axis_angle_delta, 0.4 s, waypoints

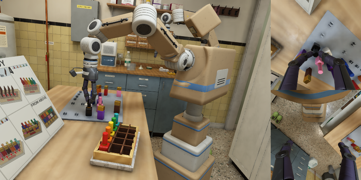R 279 50 1140, 0 0 -100, 0 100 0, 126, tips 0 -74 146, 0 74 147. L 222 650 946, 0 0 -100, 100 -6 0, 12, tips 0 14 147, 0 -15 148. Base. Camera -418 1071 1223, 64 -72 -27, -73 -68 10

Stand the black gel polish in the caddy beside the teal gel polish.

right position: 0.0 0.0 0.0; rotation: 0.69 -0.66 0.28 0.1
left position: -1.5 0.0 5.5; rotation: 0.05 0.02 -1.00 1.2; gripper: 0.0; thumb: 0.0 -1.7 -0.9; index: 0.0 2.5 -1.3
base: 0.0 0.0 0.0
